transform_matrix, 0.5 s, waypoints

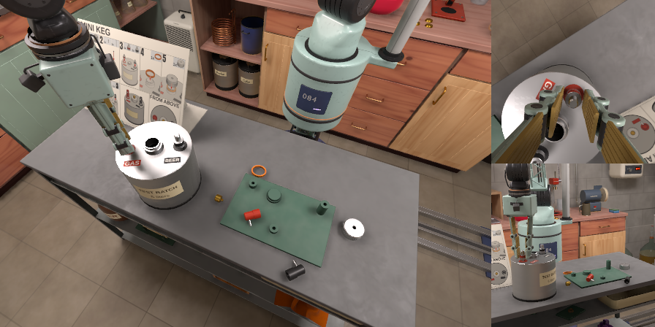R 723 -378 209, 0 0 -100, -63 -77 0, 33. Camera 960 50 671, -53 -22 -82, -40 92 1
matrix: 0.774 -0.633 0.001 0.723 -0.633 -0.774 -0.002 -0.378 0.002 0.001 -1.000 0.209; gripper: 0.033

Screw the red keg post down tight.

matrix: 0.723 -0.691 0.001 0.723 -0.691 -0.723 -0.002 -0.378 0.002 0.001 -1.000 0.209; gripper: 0.016
